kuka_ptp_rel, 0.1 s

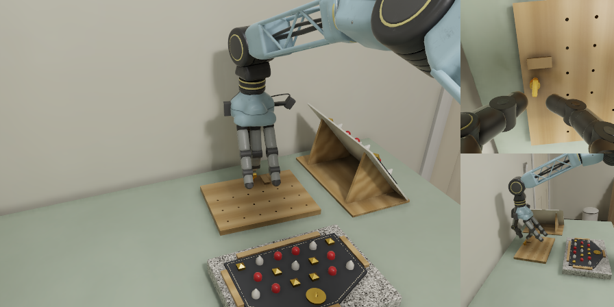R joints 30 75 33 46 -35 69 -160, 920 -283 80, -4 1 -100, -91 42 4, 20, tips 0 -23 176, 30 119 162, 0 20 178, -30 119 162. Torso joints 595. Camera 204 274 640, 71 -49 -52, -57 -82 0

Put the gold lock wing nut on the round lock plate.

PTP_REL {A1 -0.12, A2 0.62, A3 -0.12, A4 -0.49, A5 -0.04, A6 -0.19, A7 -0.16}
GRIP(20.8)
